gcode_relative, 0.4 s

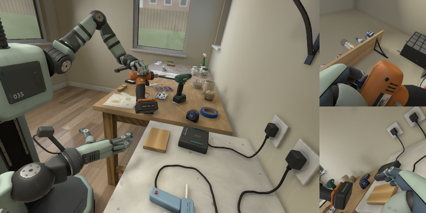R 486 -77 128, -24 97 -3, 97 24 -6, 81, tips 13 -31 89, 18 110 90, 3 111 91, -11 111 88. L 488 242 214, 58 -53 -62, -35 53 -78, 35, tips 11 -20 104, 17 -67 108, 3 -67 106, -10 -69 102. Camera 691 -425 416, -14 89 -44, 97 20 10

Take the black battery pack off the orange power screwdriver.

T1 G91 G1 X-4.1 Y-7.1 Z-20.4 A15.5 B2.5 C1.5 S80.6
T2 G91 G1 X-33.5 Y-49.5 Z1.7 A-8.9 B-6.0 C-3.9 S18.8
T2 M100 (thumb) 1.2 -0.7 -0.8
